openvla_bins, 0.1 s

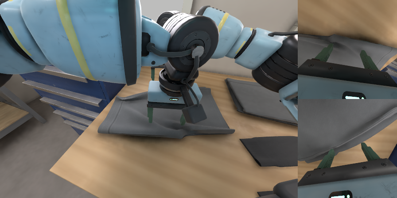R 67 -83 458, 0 72 69, -100 -5 5, 84. L 54 62 300, -1 73 69, -100 -6 5, 85. Base. Head -9 43. Camera 1133, 0 -73 -68

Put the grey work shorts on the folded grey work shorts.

128 135 132 128 128 128 194 128 133 134 128 128 128 198 128 128 128 128 128
